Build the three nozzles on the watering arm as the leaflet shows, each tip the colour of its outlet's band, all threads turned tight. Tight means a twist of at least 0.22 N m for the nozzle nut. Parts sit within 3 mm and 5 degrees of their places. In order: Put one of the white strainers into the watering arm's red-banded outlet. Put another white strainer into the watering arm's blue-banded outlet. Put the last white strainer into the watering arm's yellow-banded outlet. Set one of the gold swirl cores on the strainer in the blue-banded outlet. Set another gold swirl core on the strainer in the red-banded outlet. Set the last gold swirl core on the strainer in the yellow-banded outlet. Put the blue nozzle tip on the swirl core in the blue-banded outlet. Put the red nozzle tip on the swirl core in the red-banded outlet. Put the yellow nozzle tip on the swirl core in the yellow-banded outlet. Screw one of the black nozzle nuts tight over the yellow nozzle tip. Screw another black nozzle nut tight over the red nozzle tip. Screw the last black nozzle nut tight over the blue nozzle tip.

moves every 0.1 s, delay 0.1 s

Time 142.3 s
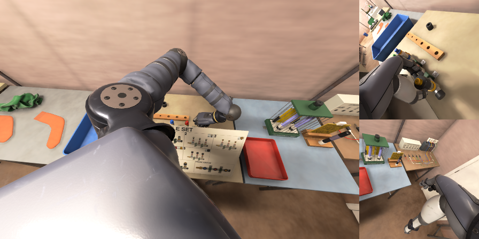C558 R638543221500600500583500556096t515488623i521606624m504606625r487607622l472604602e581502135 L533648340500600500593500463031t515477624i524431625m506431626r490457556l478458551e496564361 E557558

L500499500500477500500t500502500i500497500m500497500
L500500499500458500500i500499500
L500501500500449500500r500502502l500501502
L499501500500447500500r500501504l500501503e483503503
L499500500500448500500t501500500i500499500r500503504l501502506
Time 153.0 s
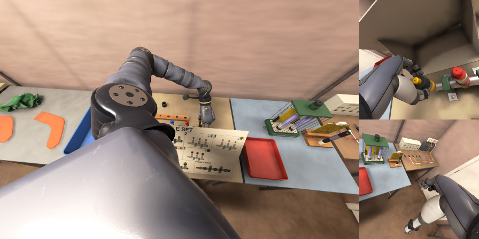C558 R638543221500600500583500556096t515488623i521606624m504606625r487607622l472604602e581502135 L533649340500600500475500597037t518479624i524427626m506428625r490459560l479461554e462564364 E557558

Lr500500502l500500502
Lt499498500i500502500m500501500r500500504l500500504
L499501500t499490500i500510500m500510500
L498502500500501500500t500495499i500504499m500503499l500500501
L499502499t501482495i499509497m499507497r500500499l501499498
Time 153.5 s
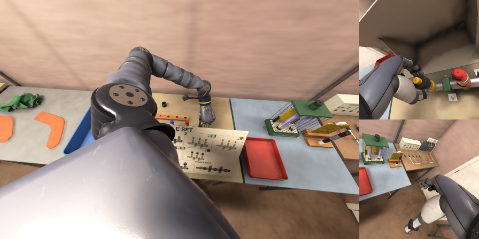C558 R638543221500600500583500556096t515488623i521606624m504606625r487607622l472604602e581502135 L533649340500600500474500596032t515477625i524430626m506430626r490460565l478461559e462564364 E557558

L499502500500501500500t504467487i498516494m499513494r500500497
Lt505459482i497520493m499517493l501499497
L499501499500501500500r500500497
L499501499500509500500t506460482i497523493m500518493r500500497l500500498
L499501498500521500500r500500497l500500498
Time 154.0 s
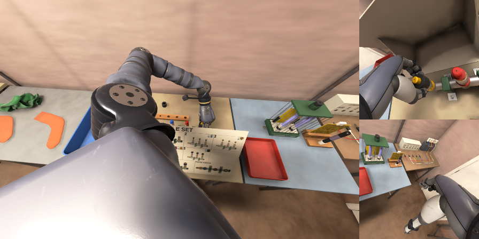C558 R638543221500600500583500556096t515488623i521606624m504606625r487607622l472604602e581502135 L533650340500600500475500597027t514474624i524431625m505432624r490459562l479460556e462564363 E557558

L499501499500523500500r500500497l500500498
L499501499500518501500
L498501499500513501500t500460481i496523492m500516493r500499497l500499498
L497501499500511500500
L497501499500511500500t496460482m501514494l500499498
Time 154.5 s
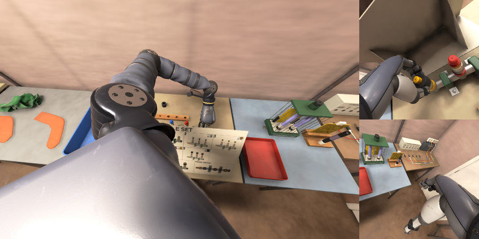C558 R638544221500600500583500556096t515488623i521606624m504606625r487607622l472604602e580502135 L534650340500600500506500600026t522474624i524431626m505434624r490459558l479460553e469566364 E557558

L497501499500511500500
L497501499500511501500t495460482r499499499l500499499
L497501500500512501500t493460482
L497501500500512500500e509499500
L496501500500512500500t491460482r500499500
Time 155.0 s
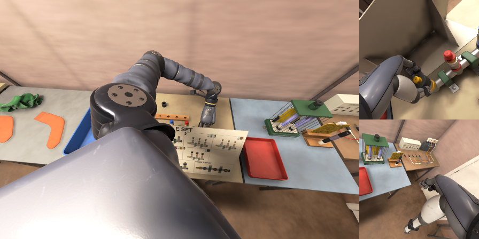C558 R638543221500600500583500556096t515488623i521606624m504606625r487607622l472604602e580502135 L534650340500600500525500597026t523473624i522431626m505434624r490458556l478458551e474567364 E557558

L497501500500512501500
L497501500501512501500t490460481
L497501500501512500500
L497501500500512500500t488460481
L497501501500510501500
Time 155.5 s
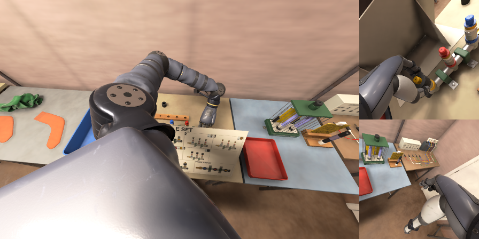C558 R638544221500600500583500556096t515488623i521606624m504606625r487607622l472604602e581502135 L534650340501600500541500591026t523474624i522431626m505434624r490457556l478458551e477567364 E557558

hold
hold
hold
Le497507498
L497501500e494516495
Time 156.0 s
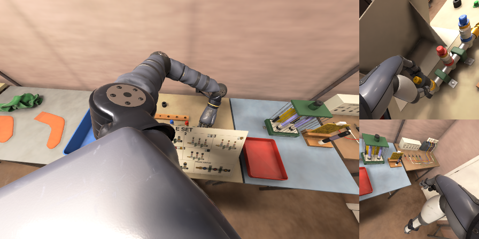C557 R638544221500600500583500556096t515488623i521606624m504606625r487607622l472604602e581502136 L534650340500600500547500589026t523474624i522431626m505434624r490457556l478458551e479568363 E557558

Le492519494
Le493519493
Le493520492
Le494520491
Le494521490
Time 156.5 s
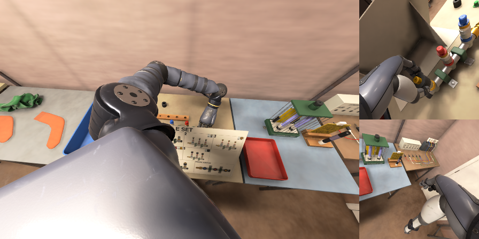C558 R638543221500600500583500556096t515488623i521606624m504606625r487607622l472604602e581502135 L534650340500600500547500589026t523474624i522431626m505434624r490457556l478458551e475577360 E557558

Le495521489
Le496522488
Le497522486
Le498522485
Lt490461482i499523492e499522485
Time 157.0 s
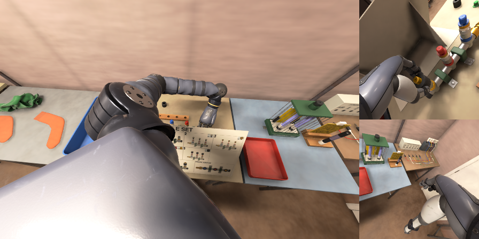C558 R638543221500600500583500556096t515488623i521606624m504606625r487607622l472604602e581502135 L534650340500600500547500588026t522474624i522431626m505434624r490457556l478458551e473588354 E557558

Lt495481494i500511497m501507497
Lt500501500i499500500m500499500
Lt500502500i499498500m500498500
Lt499502500i500497500m500496500
Lt499502500i500496500m500496500
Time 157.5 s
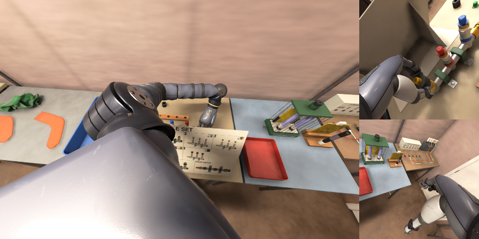C558 R638543221500600500583500556096t515488623i521606624m504606625r487607622l472604602e581502135 L533650340500600500547500588030t524476624i521430626m505433624r490457556l478458551e472593350 E557558

Lt497509500i501492500m500491501r500501502l500501502
Lt494509500i501495500m501493501r500503504
Lt494505500r500502506l501502505
Li501500500m501498500r500501504l500501504
Lt498499500l500500503
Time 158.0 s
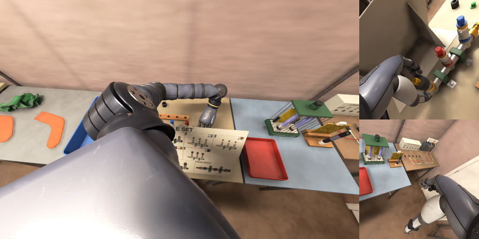C558 R638543221500600500583500556096t515488623i521606624m504606625r487607622l472604602e581502135 L533650340500600500548500588047t518485624i523422626m506424625r490460560l478460554e473593350 E557558

Lt498499500r500500502l500500502
Lr500500502e499495503
L500492500r500500502l501500502
L500480501r500500502
L498473502500497500500r500500502l501500501
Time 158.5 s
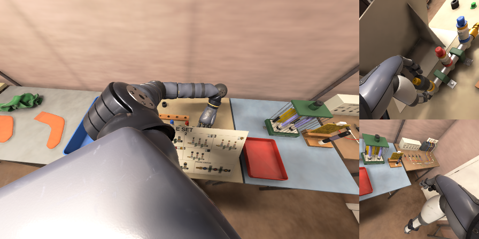C558 R638543221500600500583500556096t515488623i521606624m504606625r487607622l472604602e581502135 L533649340500600500548500588047t515484624i523422626m506423625r490460564l478460558e473592351 E557558

L494472505500492500500l500501501
L488478510500488500500
L481487516500484500500
L478495520500481500500
L477499521500481500500
